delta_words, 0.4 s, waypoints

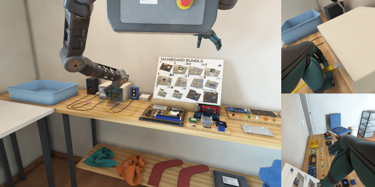R 375 23 979, 43 80 41, 74 -5 -68, 96, tips 15 -12 123, 21 106 124, 4 106 125, -13 107 122. L -198 404 1168, 5 97 25, 93 5 -37, 3, tips 18 -33 107, 19 -58 108, 6 -45 63, -10 -44 55. Camera 1257, 1 30 95, 100 -2 0

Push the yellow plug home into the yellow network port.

R away 1 tipaway 0 L right 4 up 2 away 10 tipaway 0 close 3t502478486i504520486m500501501r500501501
